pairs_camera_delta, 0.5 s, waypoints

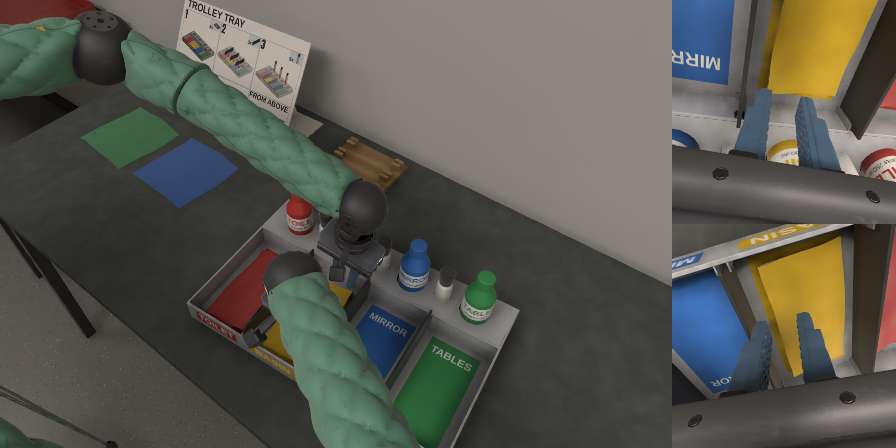R -61 183 933, -1 49 87, -83 -49 26, 22. L 16 100 1014, -11 61 79, -83 -49 26, 22. Base. Camera 922, 0 -67 -75

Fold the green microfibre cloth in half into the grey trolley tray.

R: position x=-56 y=-55 z=+0 rotation rx=-1.9 ry=+2.5 rz=-1.5 | L: position x=-51 y=-55 z=-4 rotation rx=-2.1 ry=+2.0 rz=-1.3 | base forward=+0 left=+0 turn_left=+0.0
